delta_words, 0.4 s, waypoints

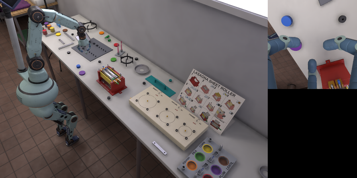R -441 1080 1624, 0 100 7, 98 1 -17, 45, tips 0 -33 138, 26 15 132, -26 15 132. Base. Camera 1250, 0 69 72, 100 0 0

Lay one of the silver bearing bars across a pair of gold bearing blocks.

R left 60 away 70 ccw 32 tipright 1 close 1t500502494i501501500m498501501 B500500500
